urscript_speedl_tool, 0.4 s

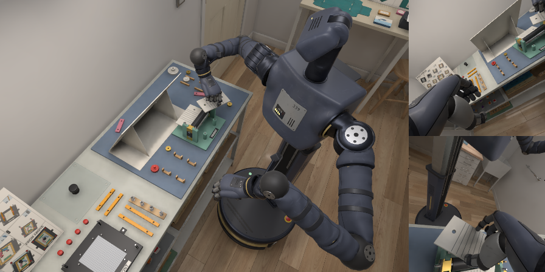R 79 989 902, 3 100 9, 56 5 -83, 37, tips 16 10 125, 16 80 126, 6 45 62, -10 42 56, -22 42 51. L 114 853 372, 0 100 0, 90 0 -44, 34, tips 15 -23 125, 21 -72 125, 4 -71 126, -12 -72 122, -27 -74 109. Base. Camera 1194, 3 82 57, 100 -4 0

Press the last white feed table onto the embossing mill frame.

speedl(in_tool([-0.035, 0.074, 0.035, 0.06, 0.01, -0.68]), a=5) # right
rq_move(197) # right
set_thumb([0.000, 0.000, 0.000]) # right
set_index([0.000, 0.000, 0.000]) # right
set_middle([0.000, 0.000, 0.000]) # right
set_ring([0.000, 0.000, 0.000]) # right
set_little([0.000, 0.000, 0.000]) # right
speedl(in_tool([0.000, 0.000, 0.000, 0.00, 0.00, 0.00]), a=5) # left
rq_move(165) # left
set_thumb([0.000, 0.000, 0.000]) # left
set_index([0.000, 0.000, 0.000]) # left
set_middle([0.000, 0.000, 0.000]) # left
set_ring([0.000, 0.000, 0.000]) # left
set_little([0.000, 0.000, 0.000]) # left
set_base([0.000, 0.000, 0.000])
